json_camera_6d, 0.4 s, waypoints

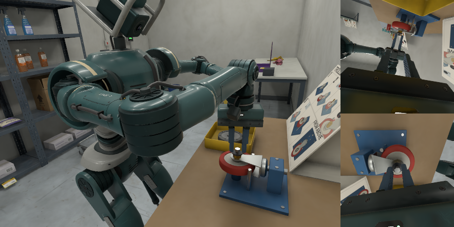R 189 94 572, 7 93 35, -97 -2 25, 22. L 246 -31 749, -30 56 -77, 95 8 -31, 34. Base. Camera 419, -7 -93 -35
{"right": {"position": [0.189, 0.094, 0.572], "rotation": [-0.238, 0.357, -0.903, -0.969, -0.021, 0.247], "gripper": 0.022}, "left": {"position": [0.246, -0.031, 0.749], "rotation": [0.111, 0.825, 0.555, 0.949, 0.078, -0.306], "gripper": 0.034}, "base": [0.000, 0.000, 0.000]}

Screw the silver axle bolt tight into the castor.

{"right": {"position": [0.189, 0.094, 0.572], "rotation": [0.662, 0.216, -0.717, -0.746, 0.284, -0.603], "gripper": 0.022}, "left": {"position": [0.246, -0.031, 0.749], "rotation": [0.112, 0.825, 0.554, 0.949, 0.078, -0.307], "gripper": 0.034}, "base": [0.000, 0.000, 0.000]}
